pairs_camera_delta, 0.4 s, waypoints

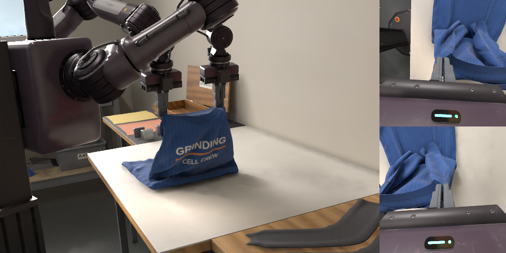R 91 -73 1365, 2 93 36, 94 -14 31, 3. L -81 -43 1294, 1 93 36, 89 -17 42, 3. Base. Camera 1307, -8 -97 -22

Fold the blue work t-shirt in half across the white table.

R: position x=-1 y=+0 z=+1 rotation rx=-0.2 ry=-0.1 rz=-0.2 grip=-3 | L: position x=-1 y=+0 z=+1 rotation rx=-0.2 ry=+0.1 rz=+0.0 grip=-3 | base forward=-33 left=-79 turn_left=-0.1
